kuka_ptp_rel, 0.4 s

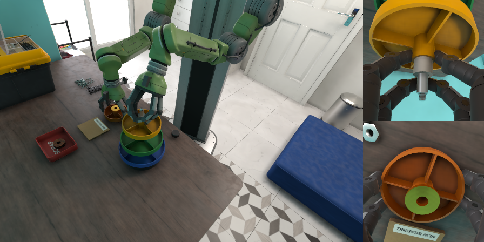R joints 6 -15 30 71 147 105 50, 421 -237 18, 0 0 -100, 0 100 0, 91, tips 19 -55 148, 18 52 147, -18 52 147, -18 -54 147. L joints -32 -4 29 84 134 93 91, 561 -20 198, 59 -2 -81, 4 100 0, 19, tips 19 17 146, 18 -18 147, -18 -5 142, -18 5 142. Torso joints 801. Base. Camera 932 227 632, -69 -21 -69, -40 91 12

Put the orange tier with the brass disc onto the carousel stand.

R: GRIP(76.2)
L: PTP_REL {A1 -0.04, A2 0.40, A3 -1.89, A4 -1.21, A5 1.10, A6 -3.21, A7 2.87}
L: GRIP(5.0)
L: SET_thumb({thumb_x 0.1, thumb_y 20.5, thumb_z 11.1})
L: SET_index({index_x -1.0, index_y -28.0, index_z 20.0})
L: SET_middle({middle_x 0.0, middle_y -16.8, middle_z 10.7})
L: SET_ring({ring_x 0.0, ring_y 16.8, ring_z 10.7})
